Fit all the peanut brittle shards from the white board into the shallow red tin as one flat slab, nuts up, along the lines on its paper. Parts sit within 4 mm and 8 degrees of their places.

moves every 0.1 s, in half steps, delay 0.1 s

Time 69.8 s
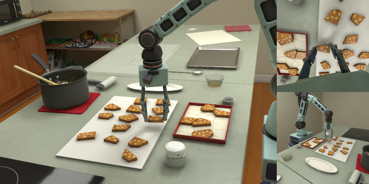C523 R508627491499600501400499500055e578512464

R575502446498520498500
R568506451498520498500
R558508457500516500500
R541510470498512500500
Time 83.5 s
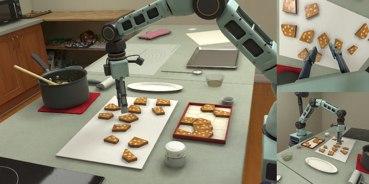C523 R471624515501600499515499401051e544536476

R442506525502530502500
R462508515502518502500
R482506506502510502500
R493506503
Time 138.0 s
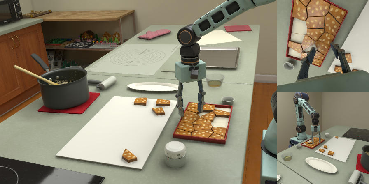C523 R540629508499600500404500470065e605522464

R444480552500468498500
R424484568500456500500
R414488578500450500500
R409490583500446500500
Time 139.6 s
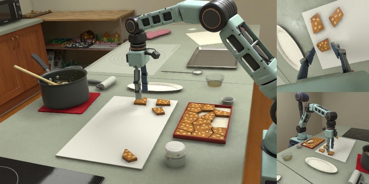C523 R495626549500600501466501406069e559543490

hold
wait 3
R500518500
R500532500
R500532500
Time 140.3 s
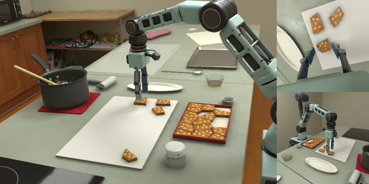C523 R495629549500600501466501406069e559543490

R502522498
R500510500
R500504500500500500484
R500502500
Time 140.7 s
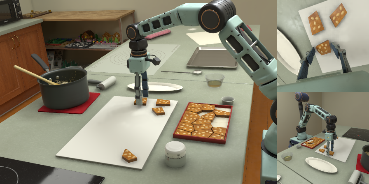C523 R495633549500600501466501406069e559544491

hold
hold
hold
hold
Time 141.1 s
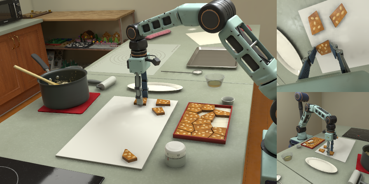C523 R495633549500600501466501406057e559544491

R500500500500500500495
Re488504489
Re481506482
Re480506479
Re480506479
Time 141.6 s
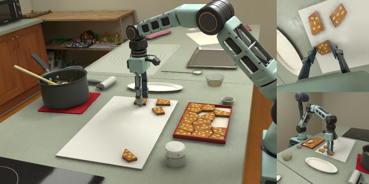C523 R495633549500600501466501406057e556545487

R500496500e481506482
R500482500e492502488
R505470497500496500500
R525472481500484500500
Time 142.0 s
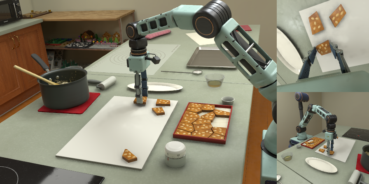C523 R495631549500600501467501406057e554545485

R547482461500470500500
R570486437500454500500
R587490424500442498500
R595492420498438498500
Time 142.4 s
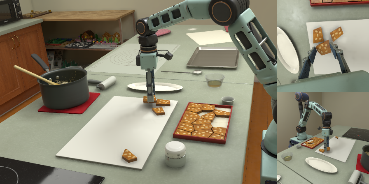C523 R509627536499600502499502400057e570532476

R595494418498436498500
R593496419498438498500
R595498418498438498500
R595500420498438498500
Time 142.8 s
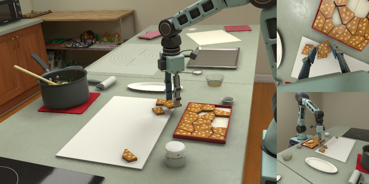C523 R527626521499600501540502408057e588525469

R595502420498438498500
R592502421498440498500
R592504423498440498500
R582506431498446498500
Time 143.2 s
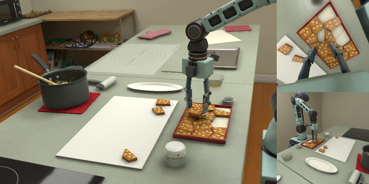C523 R550627501498600501581502441057e621523460

R568508441498454498500e594518491
R547508459498468498500e566516499
R532508474498480498500e539510498
R515508489498490498500
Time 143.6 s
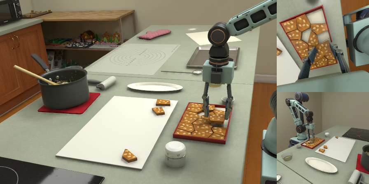C523 R561629492499600501593502463057e636526458

R503506496
hold
hold
hold
hold
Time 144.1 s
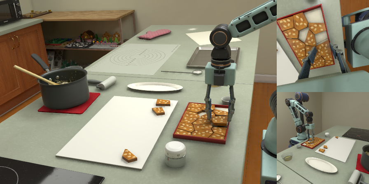C523 R562630491500600500594500465057e637526458

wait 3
R500502502
R500506502500498500500
R502510502
R502512500
R500510500
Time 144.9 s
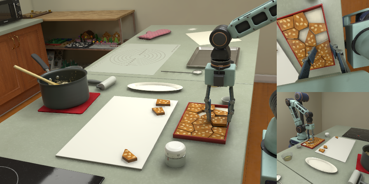C523 R563631491500600500594500466057e636526458

hold
hold
R500500500
hold
hold
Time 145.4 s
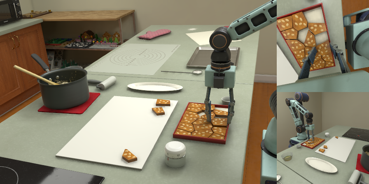C523 R562632491500600500594500466057e635525459

R500500500502500500510
R500500500502500500508
hold
hold
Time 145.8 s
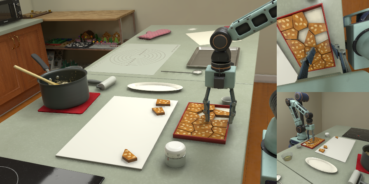C523 R562632491499600501594501466065e636526458

R500498500
R500486500
R496474497498498500477
R474474486500492502500
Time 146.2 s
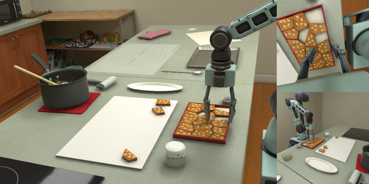C523 R562629491499600501594501467059e637526458

R447482472500482500500
R417484456500472500500
R395486445500466500500
R388488442500464500500
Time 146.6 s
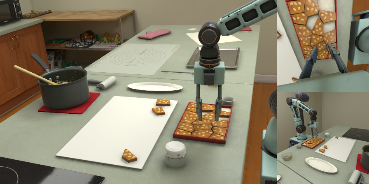C523 R546625483499600501599501485042e625523461

R388486442498462500500
R386468439498462502500
R388454442500464502500
R390466442500462502500
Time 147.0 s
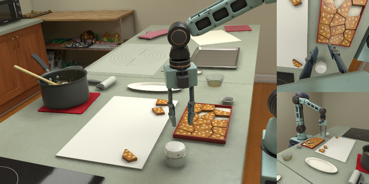C523 R521619469500600501599500513042e604522461

R388488442500462502500
R388500442500464502500
R390506442498464502500
R400530450497466504500
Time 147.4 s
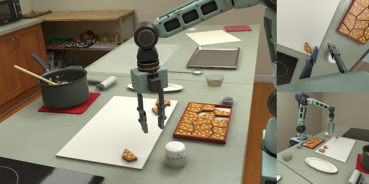C523 R500617458500600501593500537042e588524458

R417550458499472504500
R439542469500480502500
R459524481500488502500
R479512494499494504500
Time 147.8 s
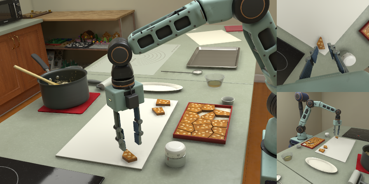C523 R483626449500600500584500555042e567532455

R494508499
hold
R500500500500500500500
hold
